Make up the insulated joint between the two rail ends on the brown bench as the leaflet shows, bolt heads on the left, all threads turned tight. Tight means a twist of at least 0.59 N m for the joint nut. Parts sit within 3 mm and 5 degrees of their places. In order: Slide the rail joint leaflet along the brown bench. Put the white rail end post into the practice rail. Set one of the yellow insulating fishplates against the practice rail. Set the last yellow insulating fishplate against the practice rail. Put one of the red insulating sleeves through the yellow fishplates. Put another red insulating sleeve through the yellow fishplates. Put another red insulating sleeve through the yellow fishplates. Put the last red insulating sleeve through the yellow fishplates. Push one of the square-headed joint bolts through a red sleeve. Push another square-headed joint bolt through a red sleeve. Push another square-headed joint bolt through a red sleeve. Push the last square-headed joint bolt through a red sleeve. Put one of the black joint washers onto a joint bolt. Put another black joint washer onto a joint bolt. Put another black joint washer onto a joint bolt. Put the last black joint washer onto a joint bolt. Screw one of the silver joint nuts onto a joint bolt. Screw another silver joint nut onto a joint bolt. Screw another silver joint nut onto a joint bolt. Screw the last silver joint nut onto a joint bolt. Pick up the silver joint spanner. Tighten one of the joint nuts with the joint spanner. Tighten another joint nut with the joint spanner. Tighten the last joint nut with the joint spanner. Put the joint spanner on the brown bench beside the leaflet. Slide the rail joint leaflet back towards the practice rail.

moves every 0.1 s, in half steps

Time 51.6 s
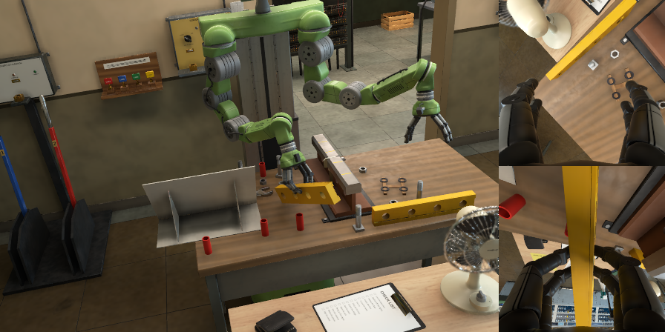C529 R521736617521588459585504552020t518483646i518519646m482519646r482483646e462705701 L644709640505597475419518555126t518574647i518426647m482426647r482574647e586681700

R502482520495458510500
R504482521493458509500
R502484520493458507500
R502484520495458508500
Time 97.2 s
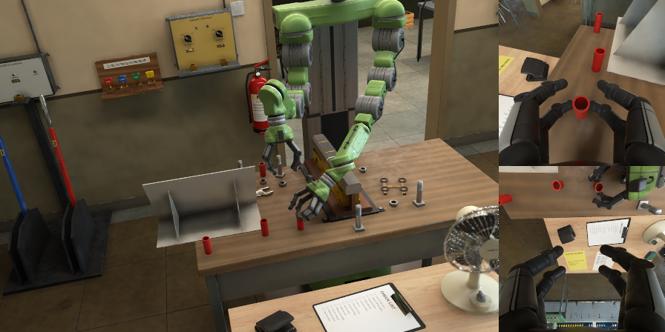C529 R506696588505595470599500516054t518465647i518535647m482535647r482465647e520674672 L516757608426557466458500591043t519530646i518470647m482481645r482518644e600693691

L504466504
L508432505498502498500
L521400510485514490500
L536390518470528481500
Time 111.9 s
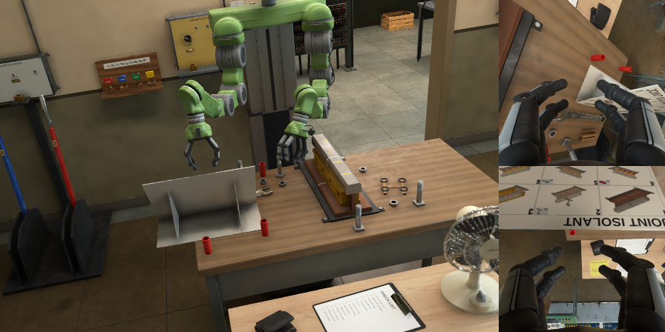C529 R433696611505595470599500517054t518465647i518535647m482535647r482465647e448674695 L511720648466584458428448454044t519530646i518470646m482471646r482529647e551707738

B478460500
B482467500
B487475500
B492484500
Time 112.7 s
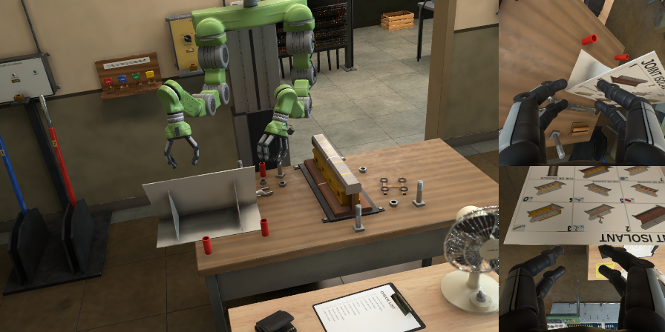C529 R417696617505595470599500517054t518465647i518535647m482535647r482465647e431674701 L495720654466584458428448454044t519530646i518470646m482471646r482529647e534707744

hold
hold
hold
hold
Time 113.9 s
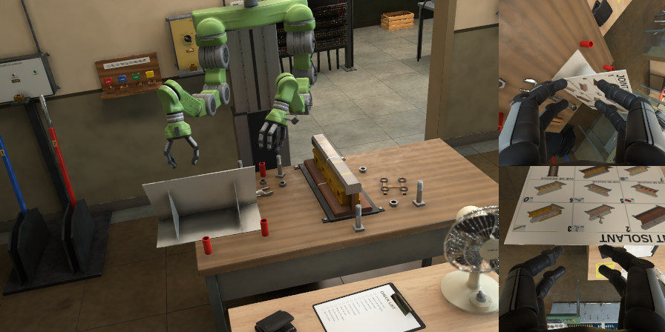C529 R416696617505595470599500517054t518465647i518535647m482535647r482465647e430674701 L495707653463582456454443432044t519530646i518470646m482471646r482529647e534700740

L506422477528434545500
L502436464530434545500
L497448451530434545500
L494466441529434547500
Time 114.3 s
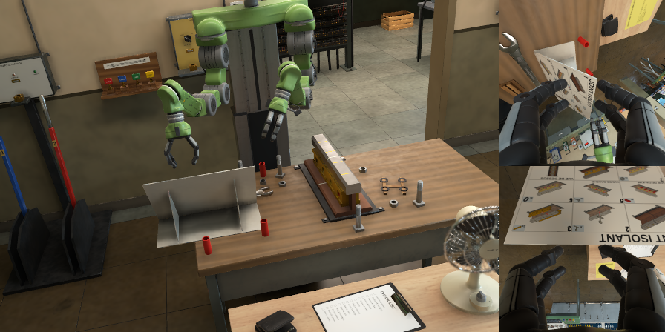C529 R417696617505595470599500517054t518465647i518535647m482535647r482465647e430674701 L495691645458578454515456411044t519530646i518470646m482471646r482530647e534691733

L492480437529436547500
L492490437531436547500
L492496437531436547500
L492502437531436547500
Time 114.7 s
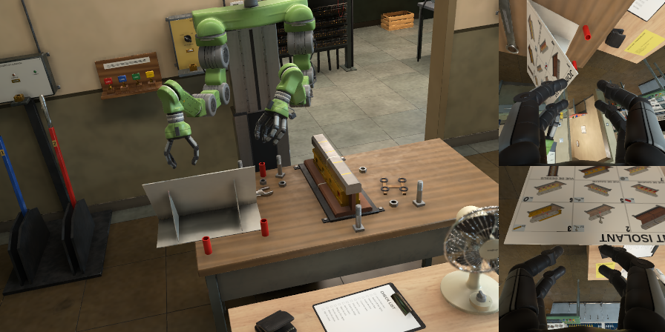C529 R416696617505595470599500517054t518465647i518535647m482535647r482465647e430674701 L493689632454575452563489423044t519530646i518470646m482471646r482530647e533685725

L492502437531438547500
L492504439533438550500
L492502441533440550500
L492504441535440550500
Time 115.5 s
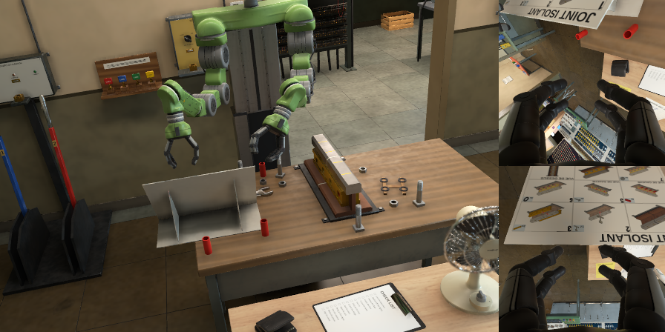C529 R416696617505595470599500517054t518465647i518535647m482535647r482465647e430675701 L488691606449567446577564507044t519530646i518470646m482471646r482530647e532676712

L494538459537444552500
L495548467537444552500
L496556478539444552500
L499564490539444552500
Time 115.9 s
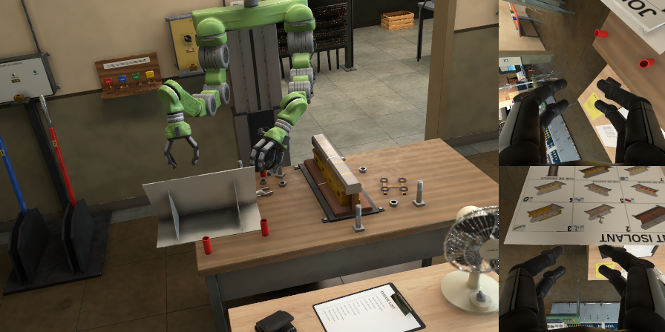C529 R417696617505595470599500517054t518465647i518535647m482535647r482465647e430674701 L487700598446563444538577551044t519530646i518470646m482471646r482530647e532676709

L500566498539446552500
L499566506539446552500
L499564508539446552500
L495568514541446552500
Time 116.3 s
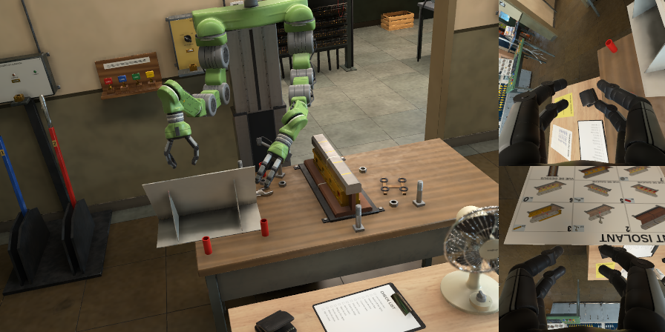C529 R417696617505595470599500517054t518465647i518535647m482535647r482465647e430674701 L486714598446560440486563576044t519530646i518470646m482471646r482530647e532681712

L492568515539446552500
L490568519539444550500
L488572523539444550500
L488580523537444550500
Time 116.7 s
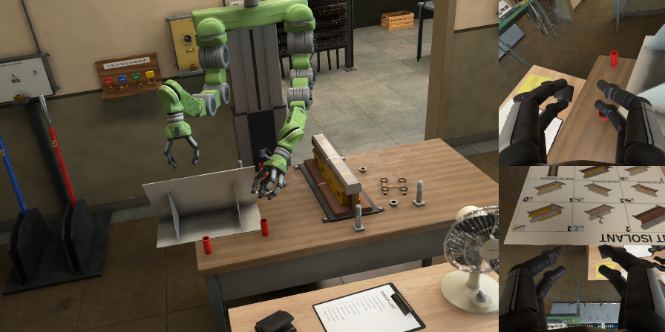C529 R416696617505595470599500517054t518465647i518535647m482535647r482465647e430674701 L484728601449558437439527574044t519530646i518470646m482471646r482530647e531685717

L490590521533446548500
L492586515521464530500
L499572508509486513500
L500540504
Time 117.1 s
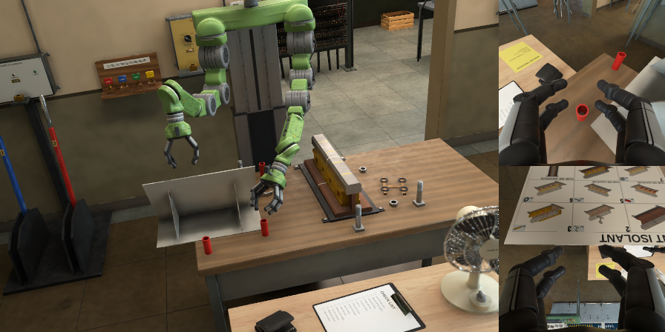C529 R416696617505595470599500517054t518465647i518535647m482535647r482465647e430674701 L482745603452558433418499558044t519530646i518470646m482471646r482530647e529690718

hold
hold
hold
hold
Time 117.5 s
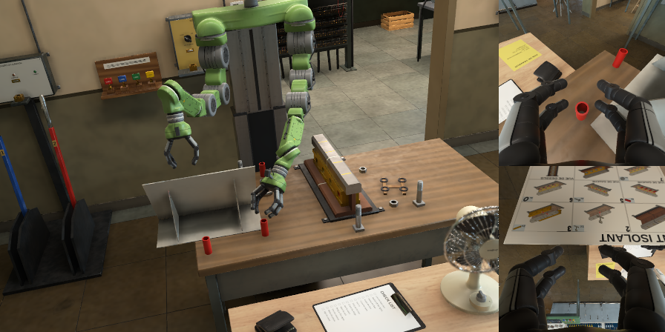C529 R417696617505595470599500517054t518465647i518535647m482535647r482465647e430674701 L482747604452557433418499558044t519530646i518470646m482471646r482530647e529690718

L502498502
hold
hold
L500514502
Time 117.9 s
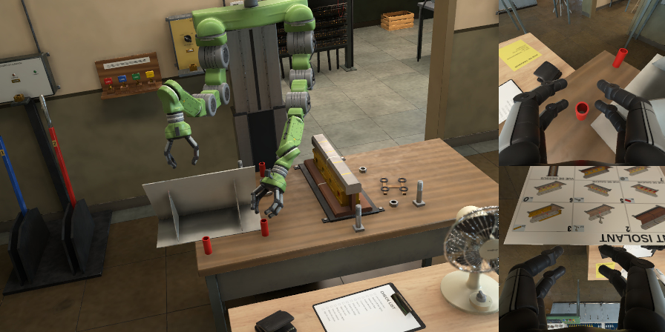C529 R416696617505595470599500517054t518465647i518535647m482535647r482465647e430674701 L482748603452557433419499558044t519530646i518470646m482471646r482530647e529690718

L498528502498498498500
L498536504
L500530502498500500500
L502528504
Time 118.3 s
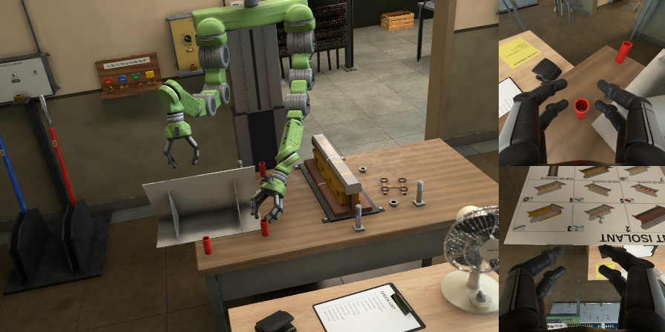C529 R416696617505595470599500517054t518465647i518535647m482535647r482465647e430674701 L482754603453557433418500558044t519530646i518470646m482471646r482530647e528692717

L502520502
L502512504
hold
hold
hold
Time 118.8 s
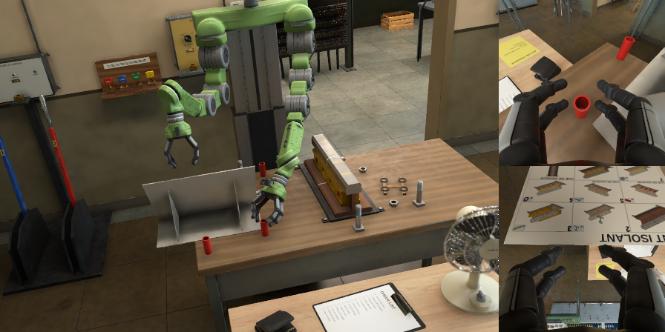C529 R416696617505595470599500517054t518465647i518535647m482535647r482465647e430674701 L482757603453557433418501558044t519530646i518470646m482471646r482530647e528693716

hold
Lm500510502r500489501
Lm500519494r500481494
Lm500519494r500481494
Lm500519493r500481493
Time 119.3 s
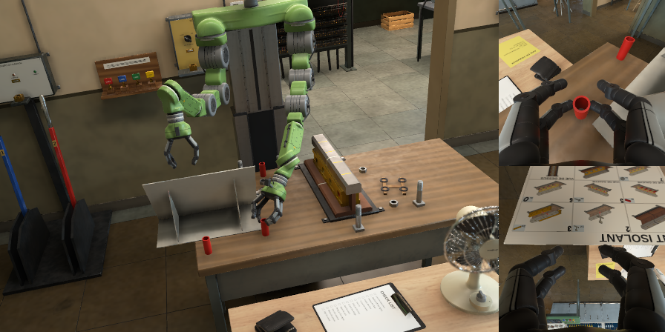C529 R417696617505595470599500517054t518465647i518535647m482535647r482465647e430674701 L482757603453557433418500558044t519530646i518470646m482481645r482519645e528693716

Lm500518492r500482492
hold
Lm500518492
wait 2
L502480502
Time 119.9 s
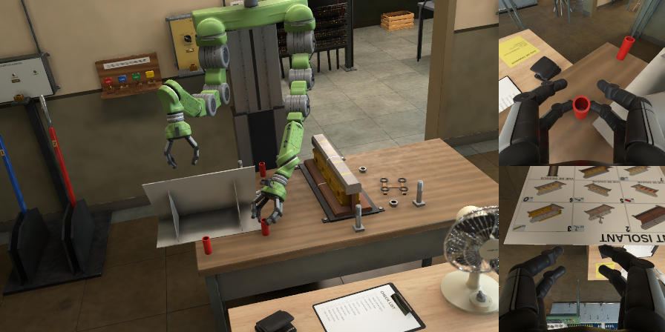C529 R416696617505595470599500517054t518465647i518535647m482535647r482465647e430674701 L482757603453557433418500558044t519530646i518470646m482481645r482518644e528693716

L502462502
L502452502
L502460504
L502474502
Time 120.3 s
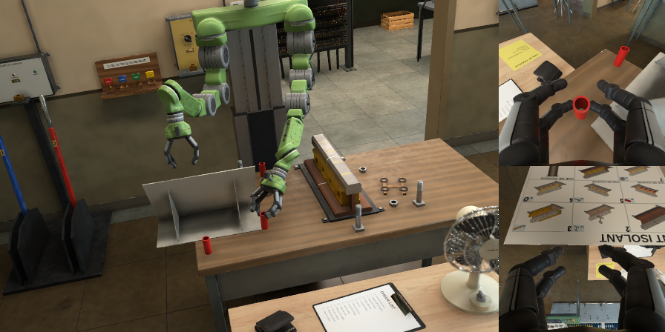C529 R416696617505595470599500517054t518465647i518535647m482535647r482465647e430674701 L482749603453557433418501558044t519530646i518470646m482481645r482518644e529691718

L502488502
hold
hold
hold
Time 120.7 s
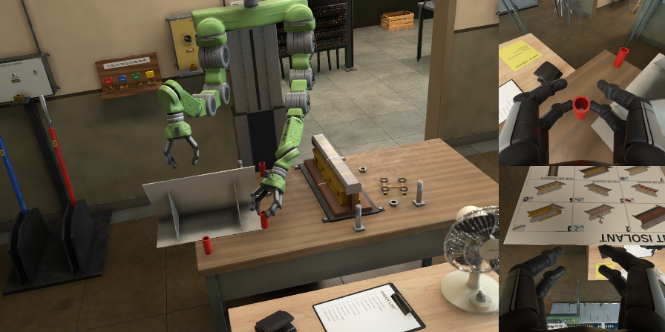C529 R416696617505595470599500517054t518465647i518535647m482535647r482465647e430674701 L482749603453557433418500558044t519530646i518470646m482481645r482518644e529691718

B499506499
B498514498
B497517497
hold
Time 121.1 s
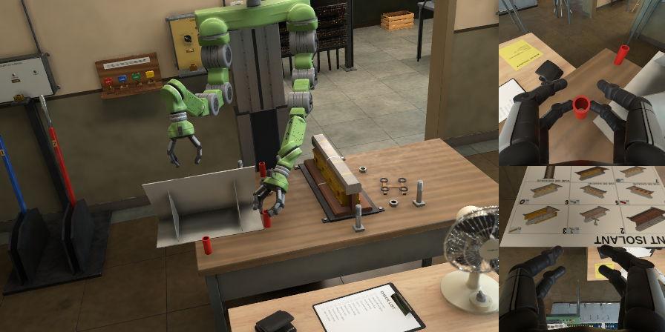C529 R420696619505595470599500516054t518465647i518535647m482535647r482465647e434674703 L486748605453557433419500558044t519530646i518470646m482481645r482518644e533691719

hold
hold
hold
L492500499
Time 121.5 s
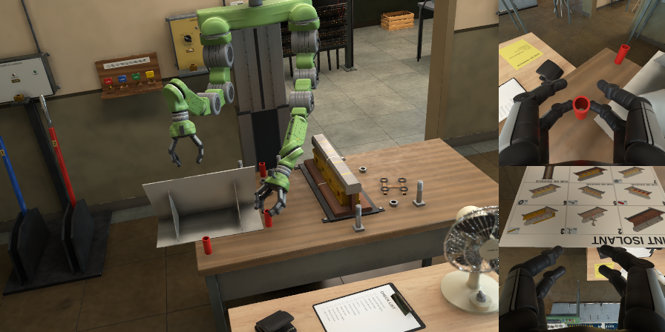C529 R420696619505595470599500516054t518465647i518535647m482535647r482465647e435674703 L485749605453557433419501558044t519530646i518470646m482481645r482518644e533691719

hold
hold
hold
hold
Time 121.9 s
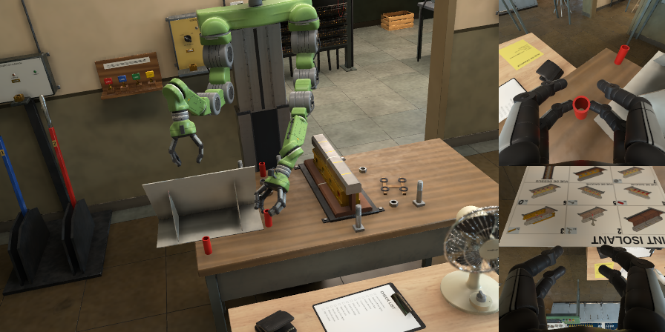C529 R421695619504595470599501516054t518465647i518535647m482535647r482465647e435674703 L486748605452557433419500558044t519530646i518470646m482481645r482518644e533691719

hold
R498500502 L502494502500502498500
L515470510495508491500
L534442520490518481500
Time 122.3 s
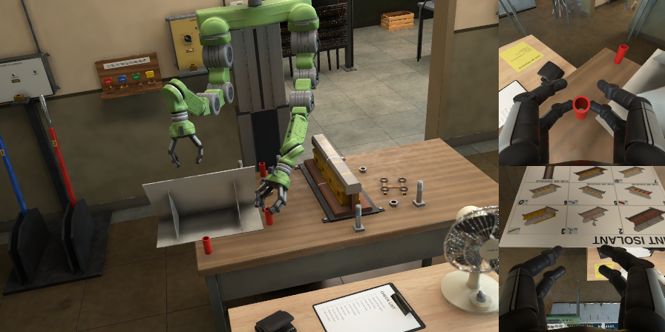C529 R420696619505595470599500516054t518465647i518535647m482535647r482465647e435674703 L487747605452558433420503560044t519530646i518470646m482481645r482518644e534690720

L553418531485530470500
L569406537482540462500
L582412544477548453500
L592430549475554449500
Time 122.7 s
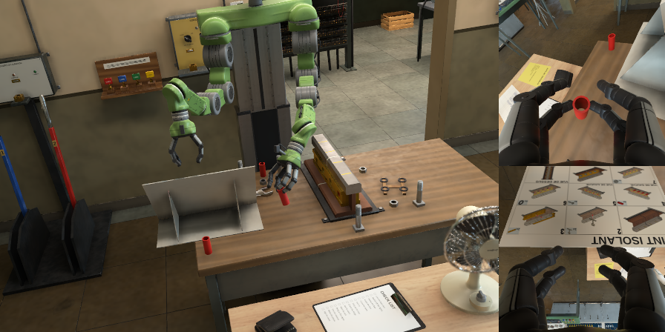C529 R421695620505595470599500516054t518465647i518535647m482535647r482465647e435674703 L502728614451562439447535577044t519530646i518470646m482481645r482518644e540689728

L597456554473560449500
L599474554473562449500
L599488554473564451500
L597494552473566451500
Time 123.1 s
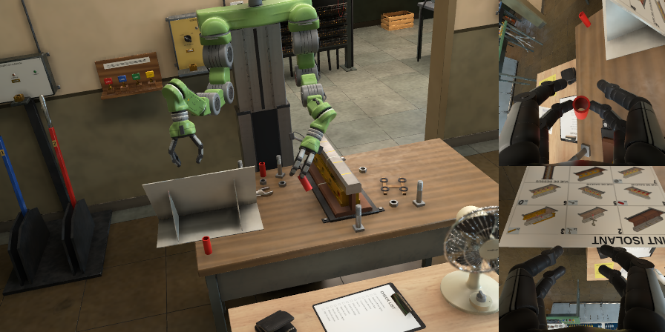C529 R420696619505595470599500516054t518465647i518535647m482535647r482465647e435674703 L521724625450569447498560580044t519530646i518470646m482481645r482518644e547690735

L593498552473568453500
L592500549472568455500
L590500549472568459500
L590498549470570461500
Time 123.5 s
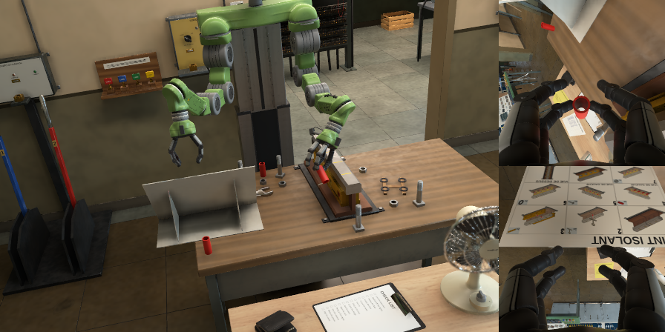C529 R420696619505595470599500516054t518465647i518535647m482535647r482465647e435674703 L539724635449574456551567554044t519530646i518470646m482481645r482518644e553690737

L588498549472572461500
L588498547472572463500
L588500547471572465500
L590500549471574467500
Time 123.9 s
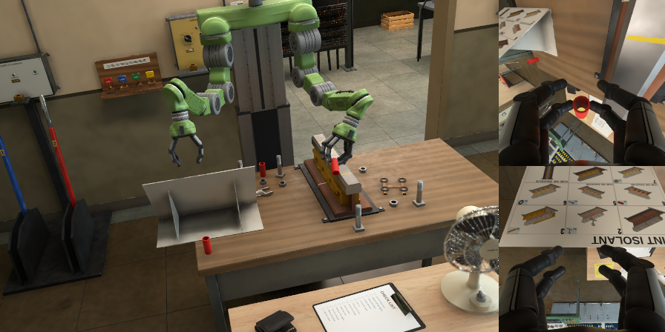C529 R420696619505595470599500516054t518465647i518535647m482535647r482465647e435674703 L557724645449579465583556506044t519530646i518470646m482481645r482518644e559690737

L592498549471576469500
L591498551471576471500
L593504552471576473500
L595514552472576475500
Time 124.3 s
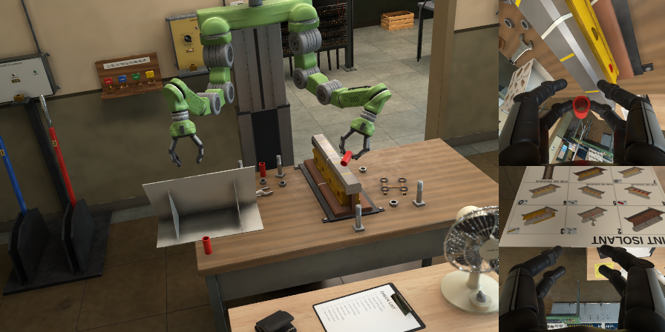C529 R420696619505595470599500516054t518465647i518535647m482535647r482465647e435674703 L573724653450582474583537458044t519530646i518470646m482481645r482518644e567689735

L593534552472578477500
L588556549472578479500
L576582544474574483500
L565598537475568485500
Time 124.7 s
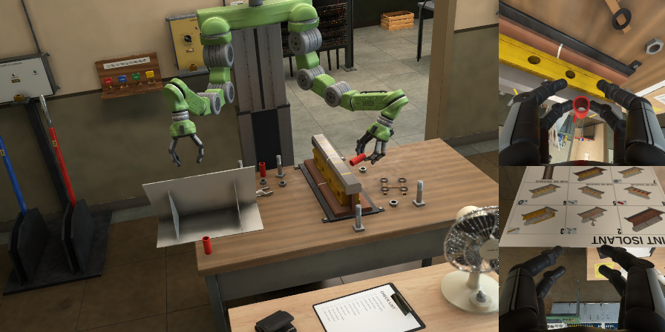C529 R421695619505595470599500516054t518465647i518535647m482535647r482465647e435674703 L592738664450586486546513412044t519530646i518470646m482481645r482518644e575691734

L553610531477562488500
L540608526481552488500
L507584515489532491500
L476554504494514495500
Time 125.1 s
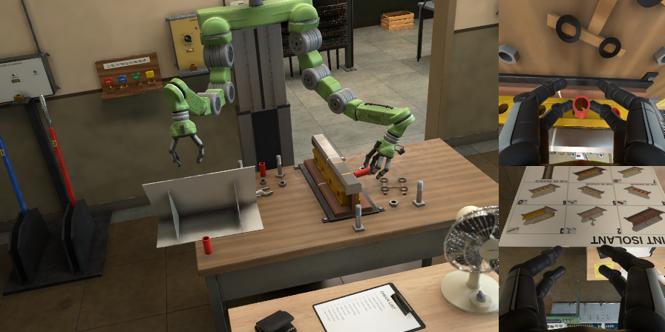C529 R421695619504595470599501516054t518465647i518535647m482535647r482465647e435674703 L598757668451587492517501402044t519530646i518470646m482481645r482518644e579699732

L472524501
L486506503498500498500
L496498502
hold
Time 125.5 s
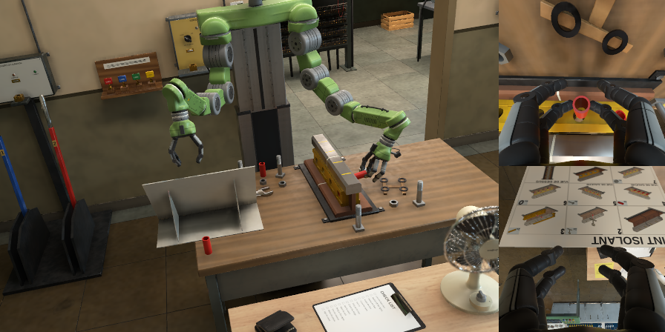C529 R420696619505595470599500516054t518465647i518535647m482535647r482465647e435674703 L595759668452587492517500401044t519530646i518470646m482481645r482518644e577702733

hold
L492500503
L481500506500500502500
L479498506
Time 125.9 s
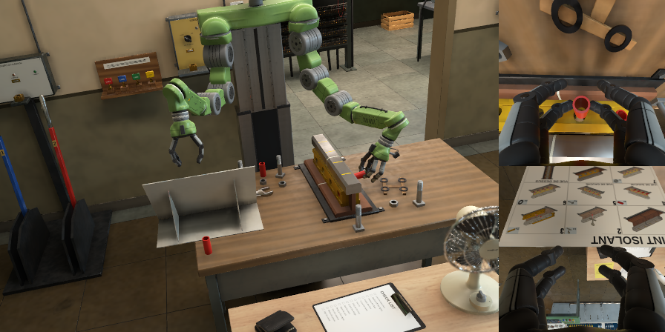C529 R421696619504595470599501516054t518465647i518535647m482535647r482465647e435674703 L593760668451587492517500401044t519530646i518470646m482481645r482518644e575702734

L485498505
L490498501
L490500501
L490498499
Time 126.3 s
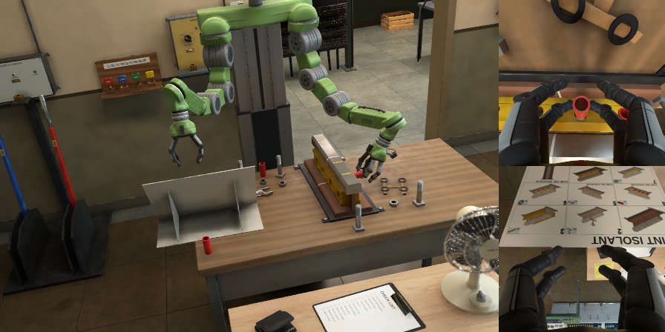C529 R421696619504595470599501516054t518465647i518535647m482535647r482465647e435674703 L591760668451587492517500401044t519530646i518470646m482481645r482518644e574703735

L492498499
L494498501500502504500
L498500502499502508500
L496504502497500512500
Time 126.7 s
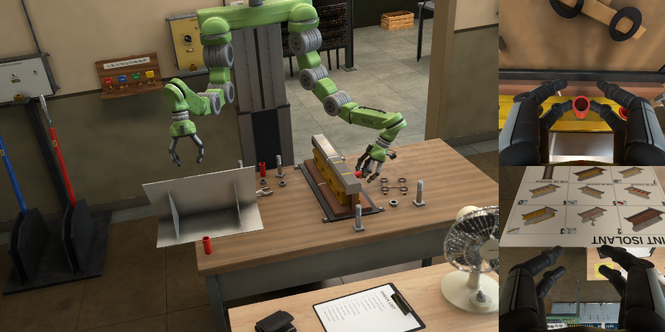C529 R421695619504595470599501516054t518465647i518535647m482535647r482465647e435674703 L590759668449586492516500401044t519530646i518470646m482481645r482518644e574703734

L494506501497500512500
L490510501497500514500
L490510499497502514500
L494508501499502510500
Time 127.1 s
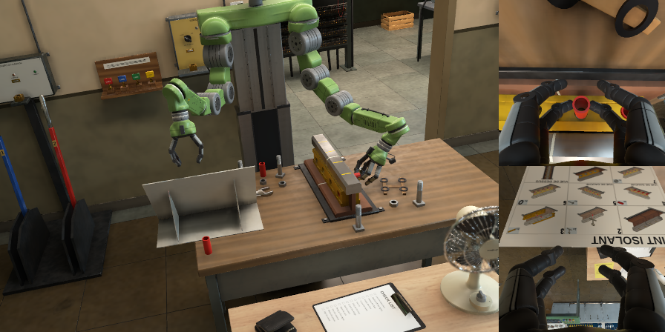C529 R421696619505595470599500516054t518465647i518535647m482535647r482465647e435674703 L588762668440580491515500401044t519530646i518470646m482481645r482518644e576702734

L498500500500500504500
hold
hold
hold
hold
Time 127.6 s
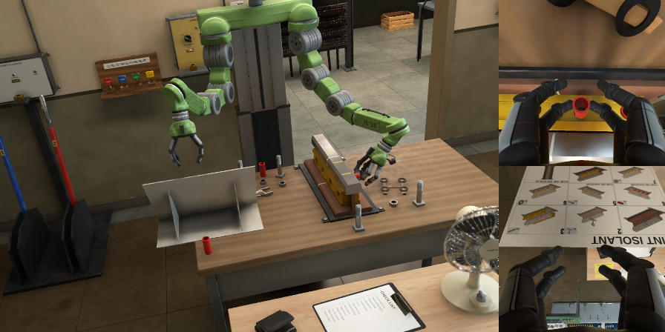C529 R421695619504595470599501516054t518465647i518535647m482535647r482465647e435674703 L588762668440579490515500401044t519530646i518470646m482481645r482518644e577702733

L494498497500506500500
L489496493500512500500
L484496494
L484498498
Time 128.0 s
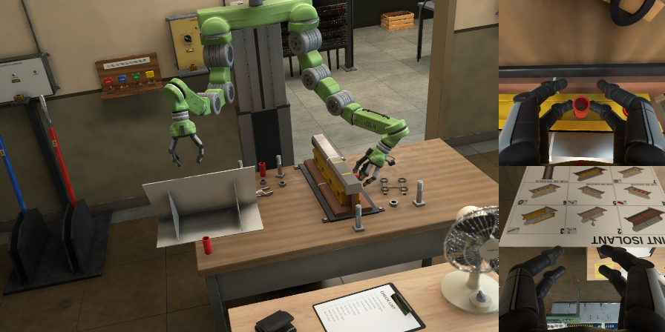C529 R421696619504595470599501516054t518465647i518535647m482535647r482465647e435674703 L585762666439579494510500401044t519530646i518470646m482481645r482518644e577701731

L490494501501500494500
L494492501501500490500
L496496502500500498500
L498502502499500508500
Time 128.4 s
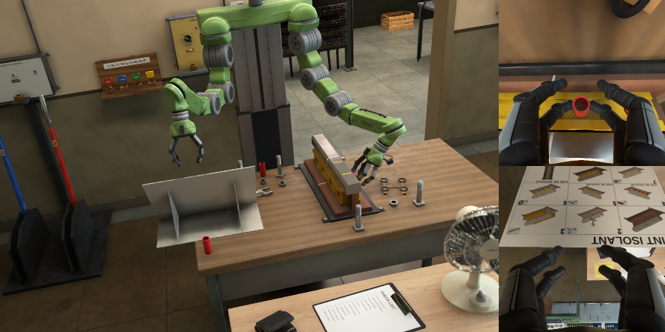C529 R420695620505595470599500516054t518465647i518535647m482535647r482465647e435674703 L584761666441581494510500401044t519530646i518470646m482481645r482518644e575702732

L500508502499500514500
L498508502497500514500
L498502502500500504500
L498492502501500492500
